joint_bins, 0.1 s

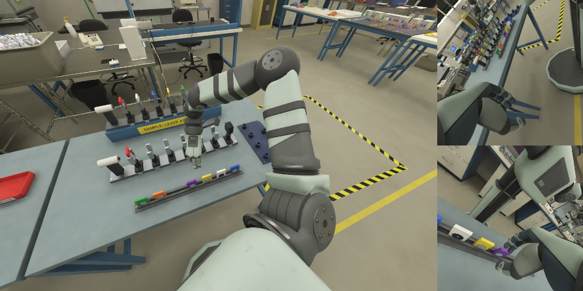R joints 133 34 31 101 35 -65 -156, 402 -199 119, -1 2 -100, -73 68 2, 26, tips 12 20 105, 19 59 106, 5 59 106, -8 34 56. L joints 157 26 -90 115 -65 -47 -100, 197 482 159, -8 9 -99, -61 79 12, 30, tips 13 -18 104, 17 -60 105, 3 -60 105, -11 -61 103. Torso joints 714. Base. Head -41 50. Camera 111 -49 602, 48 -42 -77, -66 -75 0

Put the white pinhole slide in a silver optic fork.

137 121 109 138 116 128 116 84 128 128 128 128 128 128 128 128 128 128 128 128 128 128 128 128 128 127 128 93 128 128 128 128 128 128 128 128 128 128 128 128 127 128 128 128 128 128
